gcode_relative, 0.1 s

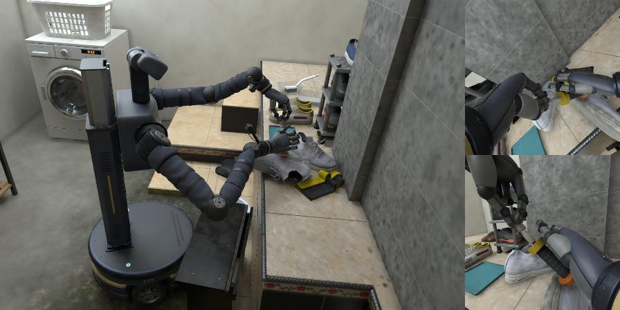R 651 -152 817, 61 61 -50, 77 -32 55, 0, tips 64 95 80, 23 80 105, 5 84 111, -14 78 106, -32 68 91. L 635 -108 910, 17 -12 -98, -79 57 -20, 2, tips 14 -38 123, 22 -47 122, 6 -63 127, -10 -43 56, -22 -42 51. Base. Camera -10 -1355 1564, 28 80 -53, 95 -29 6

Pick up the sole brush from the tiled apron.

T1 G91 G1 X0.2 Y5.4 Z-1.8 A2.1 B1.1 C1.5 S0.0
T2 G91 G1 X0.0 Y0.0 Z0.0 A0.0 B0.0 C0.0 S0.0
T2 M100 (thumb) 0.9 -0.7 0.1
T2 M100 (middle) 0.2 0.7 -1.1
